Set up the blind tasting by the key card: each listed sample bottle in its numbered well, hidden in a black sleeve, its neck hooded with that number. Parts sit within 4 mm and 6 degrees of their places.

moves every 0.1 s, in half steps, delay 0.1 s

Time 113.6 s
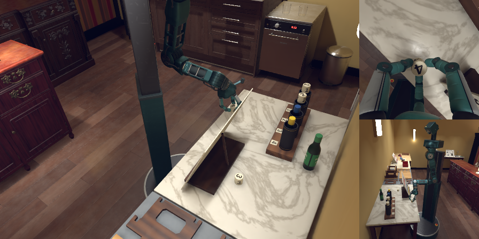C540 R557717530533594499474508404030t500477652i520512652m480511652e482654556

R568420463500518500500
R570420462501518502500
R568422461501518502500
R567426453501520502500
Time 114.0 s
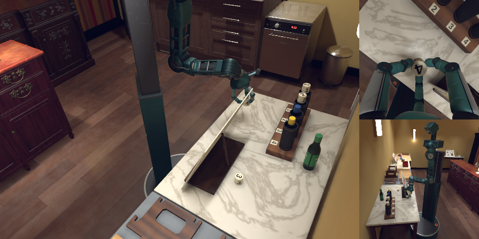C540 R571700522532595495462508408030t500477652i520512652m480511652e491657547

R567432444501520502500
R565442432501520502500
R559454420501520502500
R555462411501522502500
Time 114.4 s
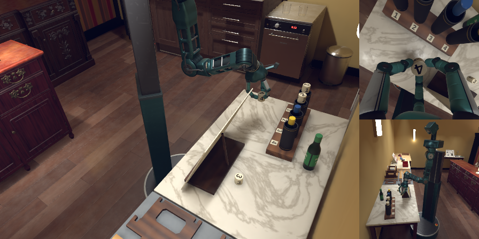C540 R585687510529595491449508414030t500477652i520512652m480511652e507658536

R551466405501522502500
R549468404501522502500
R546472403500522500500
R545476405499522498500t500507497i492495497m509494496
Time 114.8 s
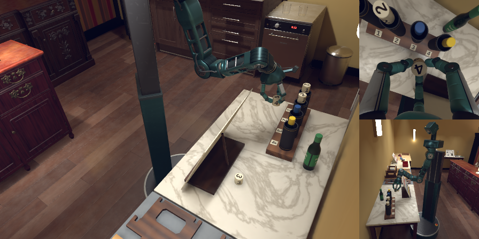C540 R596680489526596488436507424030t500477652i520512652m480511652e522654523

R540480411499520498500i493496497m508494496
R533486423498516499500i492495497m509494496
R526494440497514497500t500508497i491494496m510493495
R516500464i490494496m511492495
